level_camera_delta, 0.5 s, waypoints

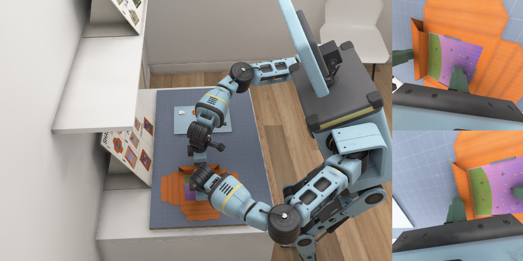R -17 1237 1082, -1 99 15, 6 15 -99, 0. L -12 1252 954, -4 91 41, 5 41 -91, 0. Base. Camera 1279, -2 70 72, 100 2 0

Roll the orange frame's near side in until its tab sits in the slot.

R500503493498500500500 L500509501500500499500 B500500500
